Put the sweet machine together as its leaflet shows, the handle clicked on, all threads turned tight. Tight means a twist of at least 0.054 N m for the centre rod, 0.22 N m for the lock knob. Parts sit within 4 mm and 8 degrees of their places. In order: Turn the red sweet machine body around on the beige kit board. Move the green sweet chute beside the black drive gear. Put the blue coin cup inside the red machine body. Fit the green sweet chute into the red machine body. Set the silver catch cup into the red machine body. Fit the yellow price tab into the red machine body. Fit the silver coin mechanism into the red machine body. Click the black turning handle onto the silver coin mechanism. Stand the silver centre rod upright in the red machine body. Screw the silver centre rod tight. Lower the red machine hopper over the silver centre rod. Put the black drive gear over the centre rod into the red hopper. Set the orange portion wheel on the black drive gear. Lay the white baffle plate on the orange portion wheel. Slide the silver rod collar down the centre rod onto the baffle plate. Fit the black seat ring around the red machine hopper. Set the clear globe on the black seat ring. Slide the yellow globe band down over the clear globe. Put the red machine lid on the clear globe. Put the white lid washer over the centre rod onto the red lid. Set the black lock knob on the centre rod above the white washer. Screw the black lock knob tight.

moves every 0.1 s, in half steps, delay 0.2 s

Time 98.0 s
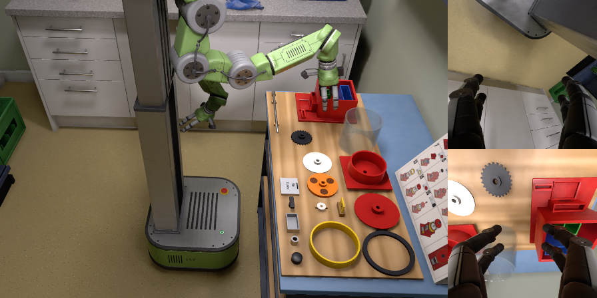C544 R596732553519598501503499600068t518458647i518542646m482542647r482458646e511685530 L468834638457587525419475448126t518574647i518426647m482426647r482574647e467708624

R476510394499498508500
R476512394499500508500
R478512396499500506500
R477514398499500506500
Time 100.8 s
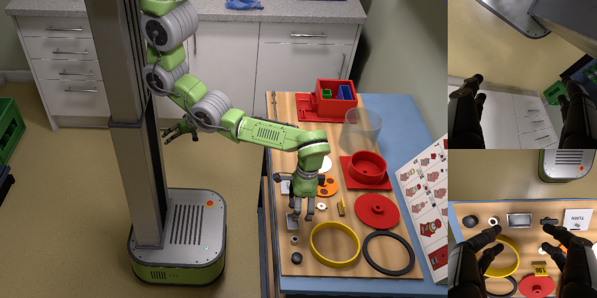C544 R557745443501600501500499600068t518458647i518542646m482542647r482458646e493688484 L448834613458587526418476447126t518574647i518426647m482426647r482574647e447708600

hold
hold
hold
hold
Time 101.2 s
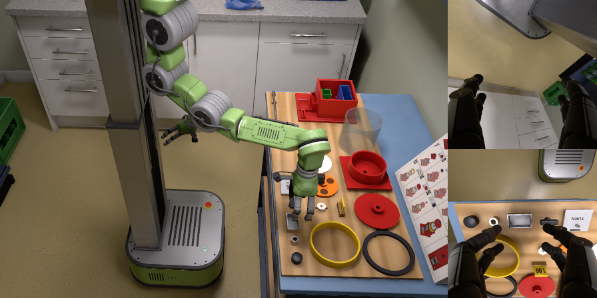C544 R560744447500600500500500600068t518458647i518542646m482542647r482458646e493688485 L449835615457587525419475448126t518574647i518426647m482426647r482574647e448708601

hold
hold
hold
hold
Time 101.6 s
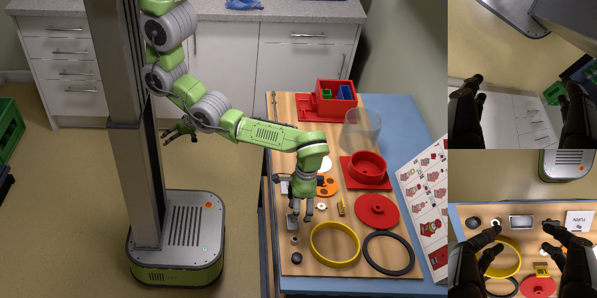C544 R558745444500600500500500600068t518458647i518542646m482542647r482458646e493688484 L448834614457587526419475447126t518574647i518426647m482426647r482574647e448708600

R500504502
R500510500
R498512498
R498510498
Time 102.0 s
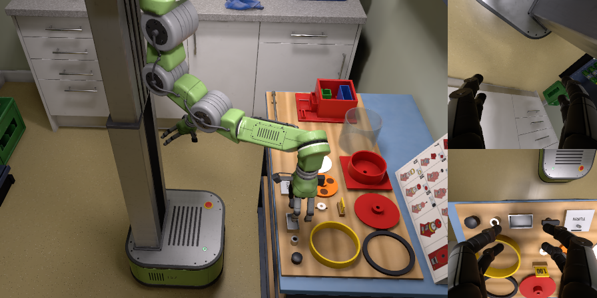C544 R559745445500600500500500600068t518458647i518542646m482542647r482458646e493688484 L449834614457587525419475447126t518574647i518426647m482426647r482574647e448708601

R498508500
R500506502
R500504502
R498504502
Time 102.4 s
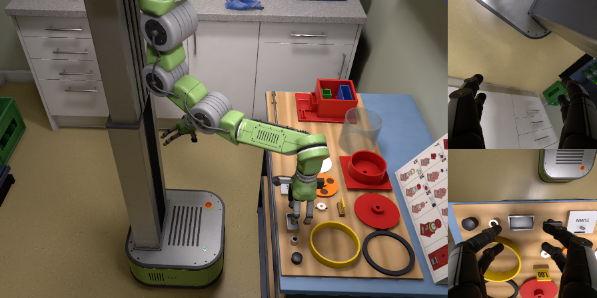C544 R559748445500600500500500600068t518458647i518542646m482542647r482458646e493689484 L449834614457587525419475447126t518574647i518426647m482426647r482574647e448708601

hold
R498502500
hold
hold
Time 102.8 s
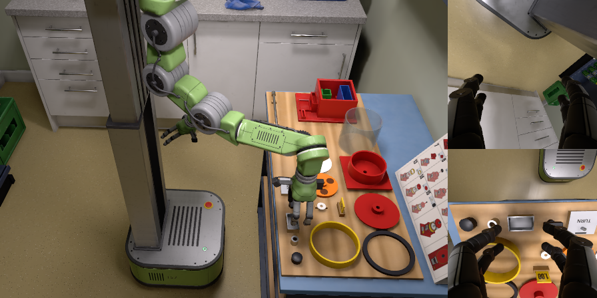C544 R559749445500600500500500600068t518458647i518542646m482542647r482458646e493689484 L449834614457587525419475447126t518574647i518426647m482426647r482574647e448708601

hold
R498518500
R498536498498500500500
R498546496
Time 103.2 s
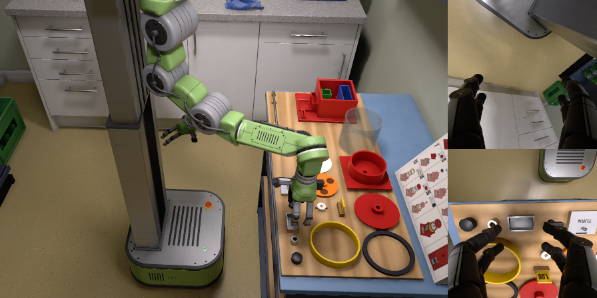C544 R559750445500600500500500600068t518458647i518542646m482542647r482458646e493690484 L449834614457587525419475447126t518574647i518426647m482426647r482574647e448708601

R498544498
R498536500
R498524500
R498512500
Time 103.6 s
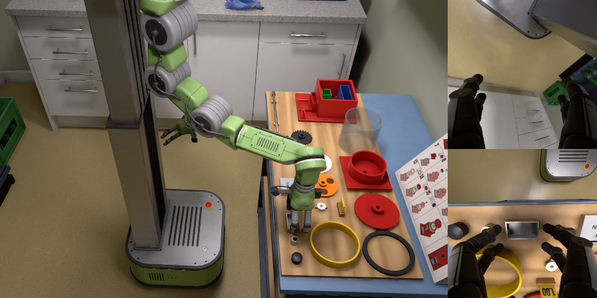C544 R559760444500600500500500600068t518458647i518542646m482542647r482458646e493692484 L449834614457587525419475447126t518574647i518426647m482426647r482574647e448708601

hold
hold
Rt500503500i500497500m500497500r500503500
Rt500508500i500491500m500492500r500509500
Rt500512500i500488500m500488500r500512500
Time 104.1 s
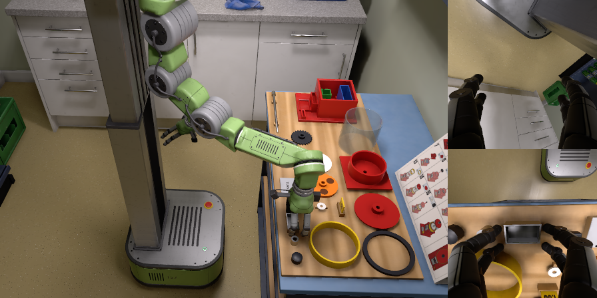C544 R559761444500600499500501600066t518459647i518541646m482541647r482459646e493693484 L449834614457587525419475447126t518574647i518426647m482426647r482574647e448708601

Rt500512500i500488500m500488500r500512500
Rt500501499i500498500m500499500r500501500
Rt500505498i500491498m500496498r500504499
Rt500509498i500484497m500491498r500509498
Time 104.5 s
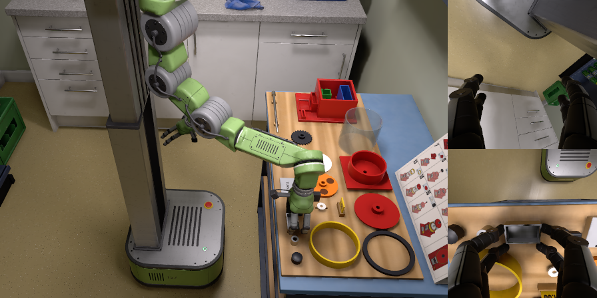C544 R559761444500600499500501600057t518464647i518537647m482532647r482469646e493693484 L449834614457587525419475447126t518574647i518426647m482426647r482574647e448708601

Rt500513497i500481496m500486496r500514496
Rm500489498r500511498
Rt500516497i500479496m500491498r500509498
Rr500504499
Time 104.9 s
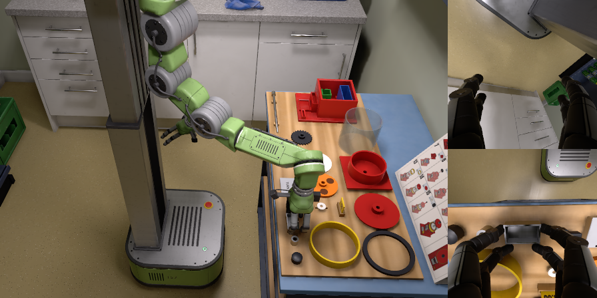C544 R559761444500600499500501600055t518465646i518536646m482519643r482481643e493693484 L449834614457587525419475447126t518574647i518426647m482426647r482574647e448708601

Rt500515497m500497500
hold
hold
R498490502
R498478502
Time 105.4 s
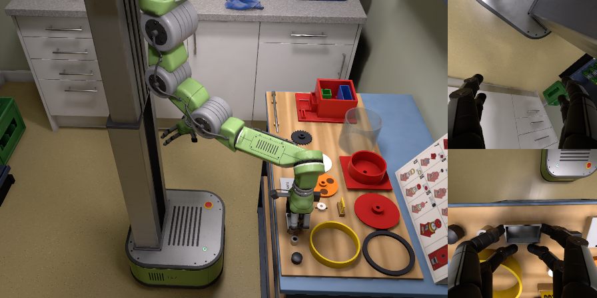C544 R559761444500600499500501600054t518466647i518536647m482516643r482484642e493693484 L449834614457587525419475447126t518574647i518426647m482426647r482574647e448708601

R500460504
R501446512500504500500
R505450538500520500500
R508468568502538502500
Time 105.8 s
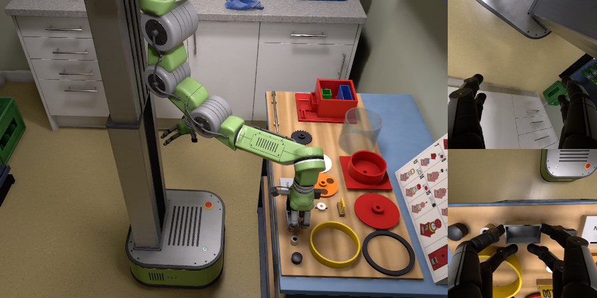C544 R559756445500600499501501600054t518466647i518536647m482516643r482484642e492691485 L449834614457587525419475447126t518574647i518426647m482426647r482574647e448708601

R512484583500550502500
R514492589500554500500
R512496589502556500500
R512496587502558500500
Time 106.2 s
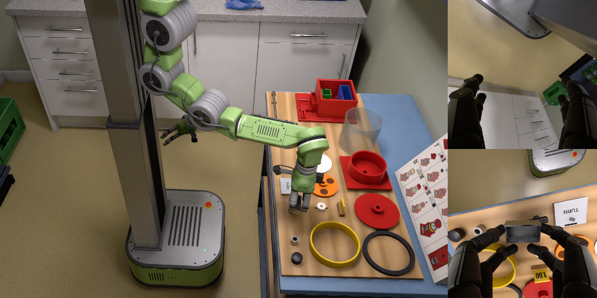C544 R562749461500600499533501594054t518466647i518536647m482516643r482484642e490688491 L449834614457587525419475447126t518574647i518426647m482426647r482574647e448708601

R514496587502558500500
R514498587502558500500
R512498587502558500500
R514496587500558500500
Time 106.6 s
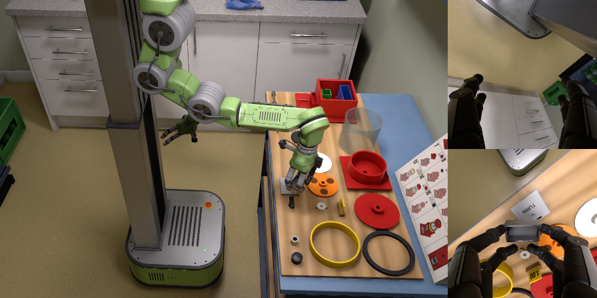C544 R564749477499600499565501576054t518466647i518536647m482516643r482484642e489686495 L449834614457587525419475447126t518574647i518426647m482426647r482574647e448708601

R514496587500556500500
R514496589502556500500
R512496587502556500500
R512496587502558498500
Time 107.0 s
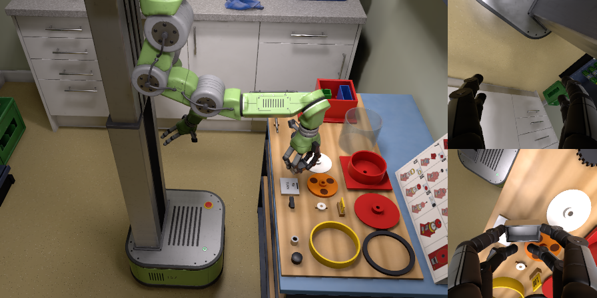C544 R567749496499600499590501543054t518466647i518536647m482516643r482484642e491683500 L449834614457587525419475447126t518574647i518426647m482426647r482574647e448708601

R514496585502558498500
R514496585502558500500
R514496587502558500500
R512496587500558500500e525490528
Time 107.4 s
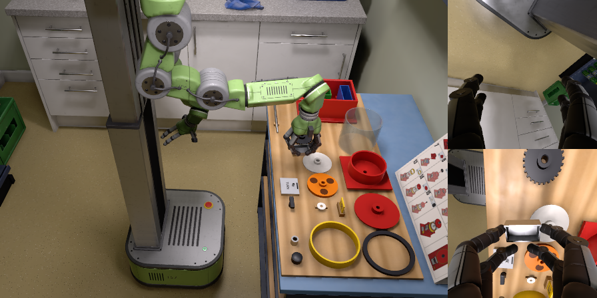C544 R570748514500600500600500503054t518466647i518536647m482516643r482484642e495680505 L449834614457587525419475447126t518574647i518426647m482426647r482574647e448708601

R512496587500556500500e527490532
R514496587502556500500e529488534
R514496587502558498500
R512496585502558498500
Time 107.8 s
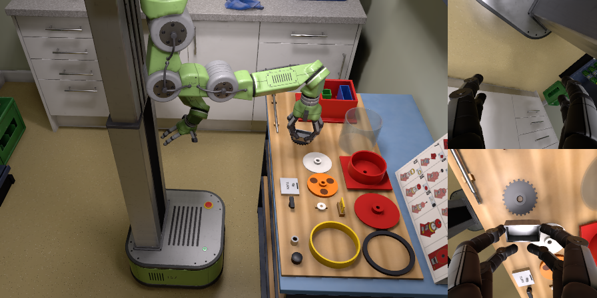C544 R573747535499600500590501457054t518466647i518536647m482516643r482484642e501677512 L449834614457587525419475448126t518574647i518426647m482426647r482574647e447709601

R512496587502558500500
R512496587500558500500e534488543
R514496585500556498500e532494545 Le504498500
R514494585502556498500e530496547
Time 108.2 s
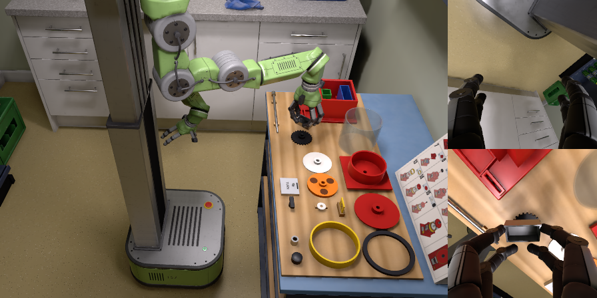C544 R576747552499600500569501427054t518466647i518536647m482516643r482484642e508674521 L449834614457587525419475447126t518574647i518426647m482426647r482574647e447709601

R514492587502558498500e533490549 Le502500500
R510496585502558500500e533490553 Le500502500
R512494585502556500500
R512498583500554498500
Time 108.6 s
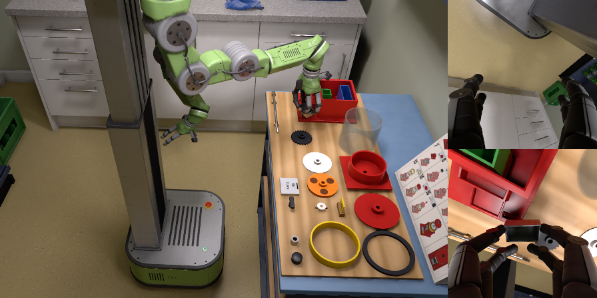C544 R579747572499600500528500404054t518466647i518536647m482516643r482484642e515672532 L449834615457587525419475447126t518574647i518426647m482426647r482574647e447709601

R510504571500542498500
R507512556502526498500
R503512530502512498500
R501510508
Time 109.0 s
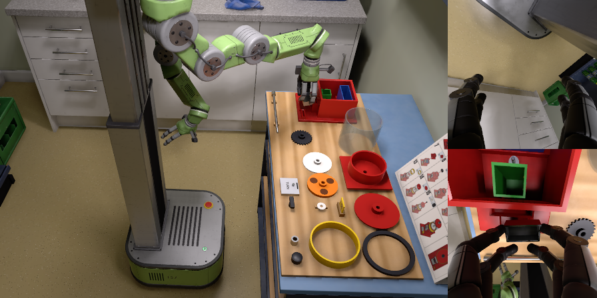C544 R581748587499600499499499400054t518466647i518536647m482516643r482484642e522664543 L449835615457587525419475448126t518574647i518426647m482426647r482574647e447709601

R498508498
R500506496502500500500
R498504498
R498504498
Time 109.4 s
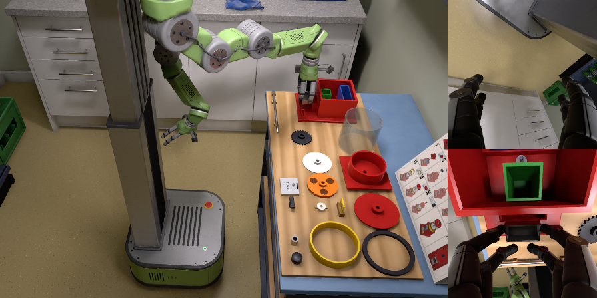C544 R582750589500600500496500400054t518466647i518536647m482516643r482484642e523664544 L449834615457587525419475447126t518574647i518426647m482426647r482574647e447709601

hold
R498502498
hold
hold
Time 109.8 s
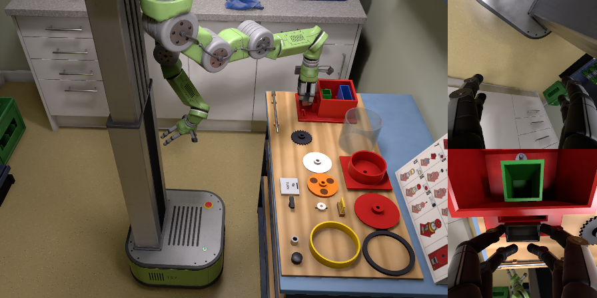C544 R582751590500600500496500400054t518466647i518536647m482516643r482484642e524664545 L449835615457587525419475448126t518574647i518426647m482426647r482574647e447709601

hold
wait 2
R498498496
hold
hold
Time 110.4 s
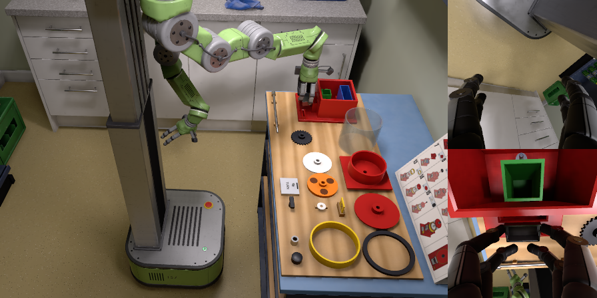C544 R582751589500600500496500400054t518466647i518536647m482516643r482484642e524665544 L449835615457587525419475447126t518574647i518426647m482426647r482574647e447709601

hold
R498508498503500508500e516498505 Le502500500
R498516496503502514500e531492507 Le504500500
R500518496503502512500
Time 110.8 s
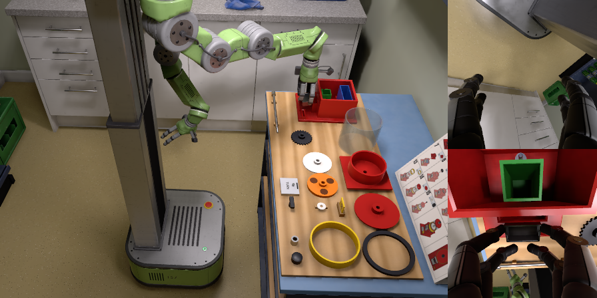C544 R581752589498600501496500400054t518466647i518536647m482516643r482484642e525665545 L449835615457587525419475447126t518574647i518426647m482426647r482574647e447708601

R500516498
R498514498
R496512498e507492505 Le502500500
Re504490502
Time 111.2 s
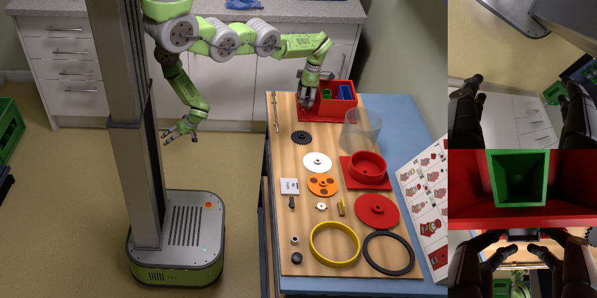C544 R582756589492600502495501400054t518466646i518536646m482516643r482484642e529663546 L449834615457587525419475447126t518574647i518426647m482426647r482574647e448708601

hold
hold
hold
hold
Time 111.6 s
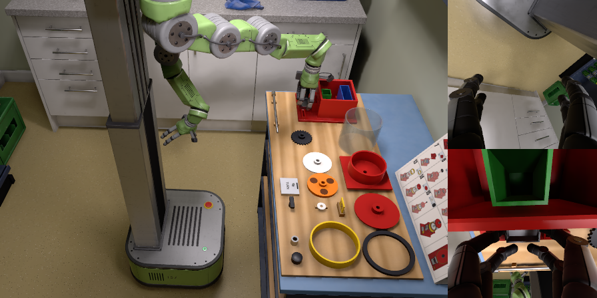C544 R581757589492600502495501400054t518466646i518536647m482516643r482484642e529662546 L449835615457587525419475448126t518574647i518426647m482426647r482574647e448708601

R496498496
hold
hold
Rt500510499i500483497
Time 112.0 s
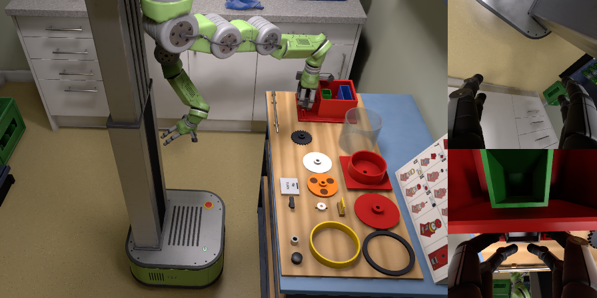C544 R581757589492600502495501400054t518466646i518536647m482516643r482484642e529662546 L449835615457587525419475447126t518574647i518426647m482426647r482574647e448708601

Rt500504500i500494499
Rt500499500i500501500m500501500
Ri500502500m500502500r500498500
Rt500499499i500502500m500503500r500497500
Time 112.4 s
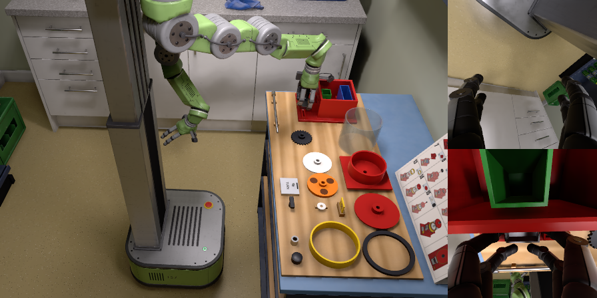C544 R581757589492600502495501400057t518464647i518537647m482516643r482484642e529662546 L449835615457587525419475447126t518574647i518426647m482426647r482574647e448708601

Rt500498499i500502500m500503500r500496500
Rt500495500i500505500m500508501r500491501
Rt500490500i500509500m500520502r500480503
Rt500493501i500507500m500521503r500480504
Rt500498500i500503500m500517502r500484503
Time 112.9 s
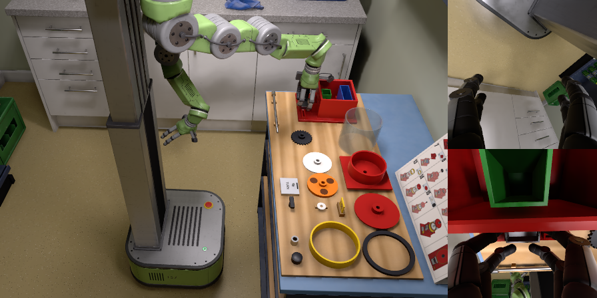C544 R581758589492600502495501400068t518458646i518542647m482524644r482475644e529662546 L449835615457587525419475447126t518574647i518426647m482426647r482574647e448708601

Rt500502500i500498500m500509501r500491501
Ri500497500m500505500
hold
hold
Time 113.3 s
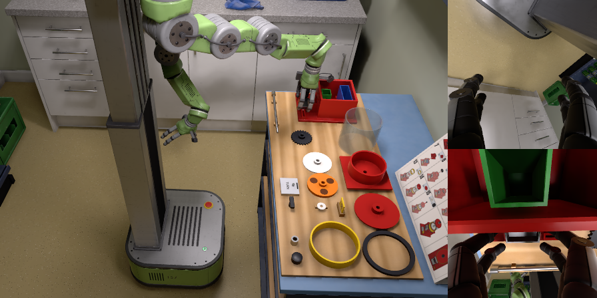C544 R581757589492600502495501400071t518457647i518544647m482542646r482458646e529662546 L449835615457587525419475447126t518574647i518426647m482426647r482574647e448708601

R500478496
R501458490500498500500e484508483 Le498500500
R503452464502490500500
R500462430502480500500t500503500i500497500m500497500r500503500e462566439
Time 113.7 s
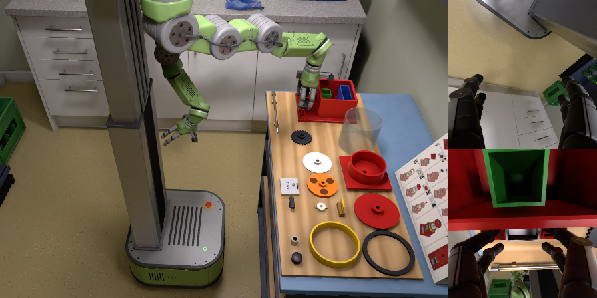C544 R582752588493600502496502400070t518457647i518543647m482542646r482458646e529661545 L449835615457587525419475447126t518574647i518426647m482426647r482574647e448708601

R503470405502470498500t500508500i500492500m500491500r500509500e466562433 Le498500500
R506482389502462498500t500512500i500488500m500488500r500512500e472552432
R509488383502458498500t500512500i500488500m500488500r500512500
R509490383500458498500t500512500i500488500m500488500r500512500
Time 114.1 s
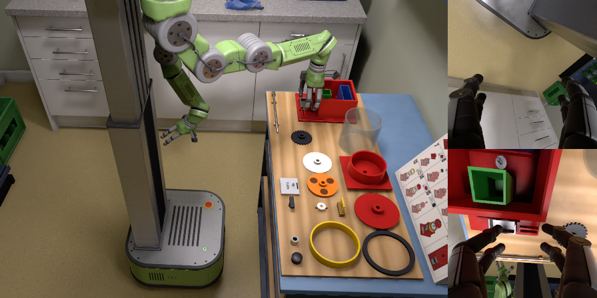C544 R584746568494600502519504402053t518466647i518535647m482534646r482466646e521673532 L449834614457587525419475447126t518574647i518426647m482426647r482574647e448708601

R510490385500460498500t500512500i500488500m500488500r500512500
R512488384500460498500t500512500i500488500m500489500r500512500
R510490387500460500500t500504499i500494499m500495499r500505499
R510490385500460498500t500516494i500477491m500478492r500523491
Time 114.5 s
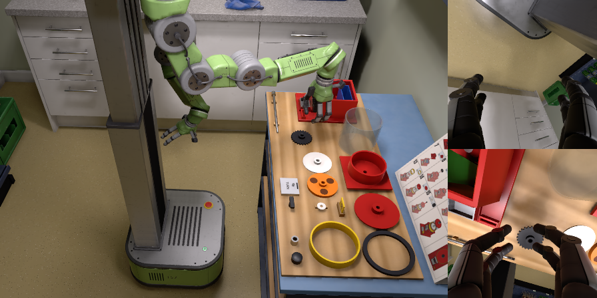C544 R587744544495600502547504412025t518480647i518521647m482521646r482480647e517678519 L449835614457587525419475447126t518574647i518426647m482426647r482574647e448708600

R510490385500460498500t500503500i500496500m500497500r500503500
R510488387500460498500t500507498i500489497m500490497r500510497
R510488387500460498500t500515493i500479490m500479490r500521490e500514456
R510488387500460498500t500497502i500505503m500505503r500494503e502514458 Le500502500
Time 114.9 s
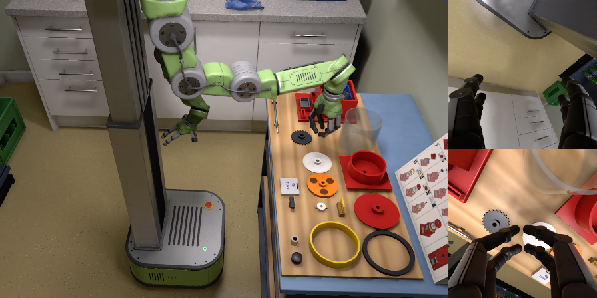C544 R589743523496600501568504427008t518487645i518511644m482512644r482489644e515681509 L449834614457587525419475447126t518574647i518426647m482426647r482574647e448708601

R510490389500460498500i500511505
R510488389500460498500i500512505
R510488387500460498500t500496501
R510488389500460498500r500498500
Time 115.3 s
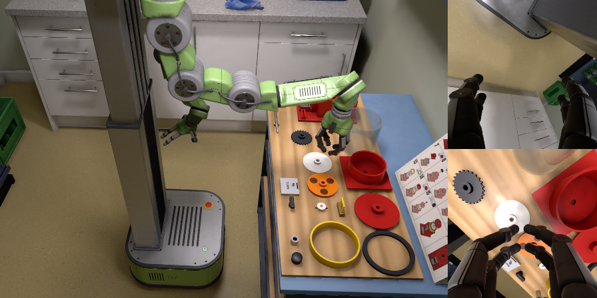C544 R592740496497600501588503453014t518485647i518515647m482516647r482485647e516682499 L449834614457587525419475447126t518574647i518426647m482426647r482574647e448708601

R510488387498460496500
R510488389498460496500
R510488389498460498500
R510490391500462498500
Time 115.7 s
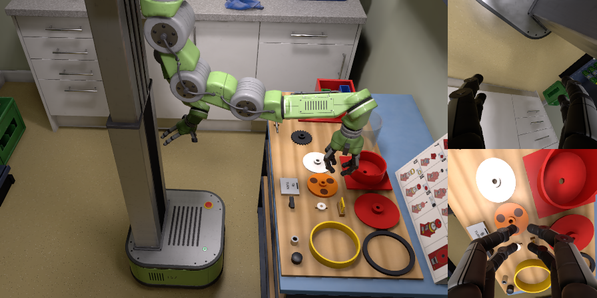C544 R595738475499600501597501477016t518484646i518516647m482516647r482484646e520681490 L449834614457587525419475447126t518574647i518426647m482426647r482574647e448708601

R508498409500470498500e520492456
R506506433498480498500e515498467 Le502500500
R501510466
R501506490
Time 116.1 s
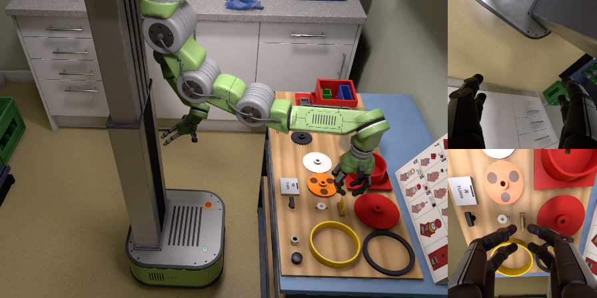C544 R597738455499600501600501499016t518484646i518516647m482517647r482484646e524679480 L449834614457587525419475447126t518574647i518426647m482426647r482574647e447709601

R498508502
R498506504
hold
R498504500
